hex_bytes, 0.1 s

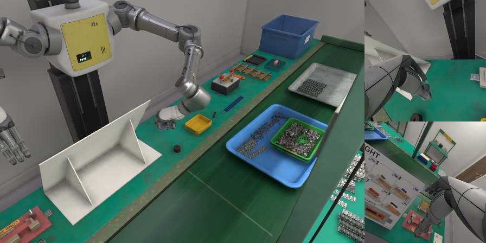R -473 503 523, 0 100 0, 76 0 -65, 104, tips 9 -10 133, 25 112 135, 7 113 135, -11 113 131. L -74 724 859, -15 98 14, 99 14 8, 2, tips 18 -38 123, 19 -64 124, 7 -48 71, -11 -45 64. Base. Camera 1552, 0 62 78, 100 0 0

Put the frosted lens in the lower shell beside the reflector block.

8008008008008008000008008008008008008008008008008008008008DC81D8237DC8208E6FFF800800800800800800800800800800800800800800800
